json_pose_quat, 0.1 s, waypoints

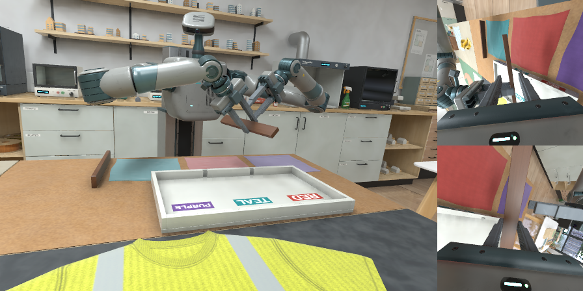R 549 -48 194, 0 71 -71, 1 71 71, 39. L 491 -2 231, -1 -71 -71, 0 71 -71, 47. Base. Camera 1292 -681 343, -81 55 -23, 55 83 6
{"right": {"position": [0.549, -0.048, 0.194], "rotation": [0.001, 0.003, 0.924, 0.382], "gripper": 0.039}, "left": {"position": [0.491, -0.002, 0.231], "rotation": [0.003, -0.001, -0.924, 0.383], "gripper": 0.047}, "base": [0.000, 0.000, 0.000]}

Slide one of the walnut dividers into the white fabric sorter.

{"right": {"rotation": [0.002, 0.004, 0.925, 0.379], "gripper": 0.029}, "left": {"position": [0.491, -0.016, 0.217], "rotation": [-0.001, -0.002, -0.925, 0.381]}}
